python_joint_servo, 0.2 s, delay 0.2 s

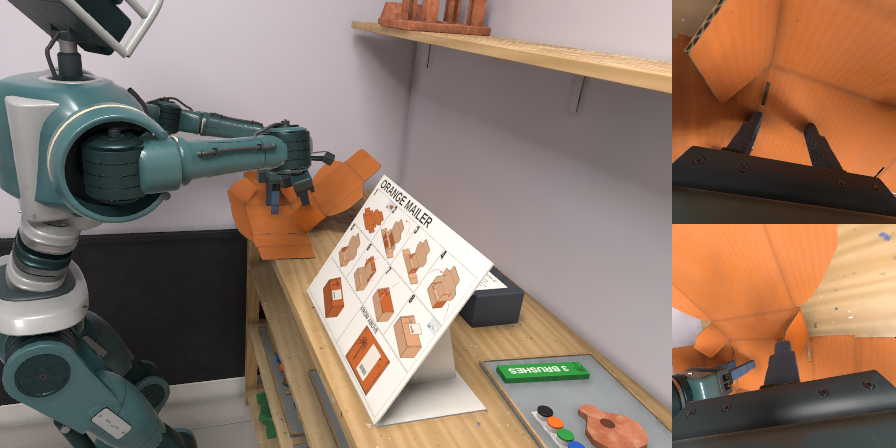R joints 90 -4 -102 62 78 -54 86, 583 127 914, 41 28 -87, -16 -92 -37, 0. L joints 75 38 -84 61 81 -81 9, 578 309 835, 1 0 -100, -23 -97 0, 59. Torso joints 377. Base. Camera -115 -1083 1408, 51 77 -37, 85 -53 8
right.servo_j([1.572, -0.065, -1.788, 1.080, 1.364, -0.948, 1.500])
right.gripper.move(0.000)
left.servo_j([1.308, 0.667, -1.460, 1.057, 1.417, -1.421, 0.159])
left.gripper.move(0.059)
torso.move(0.377)
base.move(0.000, 0.000, 0.000)

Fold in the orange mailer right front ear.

right.servo_j([1.626, 0.085, -1.721, 1.327, 1.528, -1.055, 1.553])
left.servo_j([1.293, 0.661, -1.466, 1.035, 1.417, -1.411, 0.149])
left.gripper.move(0.060)
torso.move(0.373)
